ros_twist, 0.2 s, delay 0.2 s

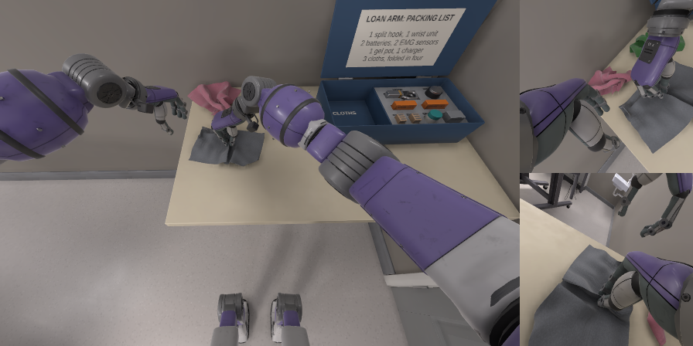R 567 105 777, 0 0 -100, 18 98 0, 1, tips 15 36 126, 20 50 125, 4 53 126, -13 47 122. L 564 240 871, 0 0 -100, -94 34 0, 50, tips 15 -14 124, 21 -79 126, 4 -80 126, -12 -80 122. Base. Head 0 60. Camera 156 0 1286, 50 0 -87, 0 -100 0

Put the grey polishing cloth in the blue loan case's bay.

right_twist: {linear: {x: -0.004, y: -0.003, z: 0.048}, angular: {x: 0.02, y: 0.00, z: 0.00}}
right_gripper: {position: 0.000}
right_thumb: {thumb_x: 0.000, thumb_y: 0.000, thumb_z: 0.000}
right_index: {index_x: 0.000, index_y: 0.000, index_z: 0.000}
right_middle: {middle_x: 0.000, middle_y: 0.000, middle_z: 0.000}
right_ring: {ring_x: 0.000, ring_y: 0.000, ring_z: 0.000}
left_twist: {linear: {x: 0.000, y: 0.000, z: 0.000}, angular: {x: 0.00, y: 0.00, z: 0.00}}
left_gripper: {position: 0.050}
left_thumb: {thumb_x: 0.000, thumb_y: 0.000, thumb_z: 0.000}
left_index: {index_x: 0.000, index_y: 0.000, index_z: 0.000}
left_middle: {middle_x: 0.000, middle_y: 0.000, middle_z: 0.000}
left_ring: {ring_x: 0.000, ring_y: 0.000, ring_z: 0.000}
cmd_vel: {linear: {x: 0.000, y: 0.000}, angular: {z: 0.00}}
head: {pan: 0.00, tilt: 0.00}
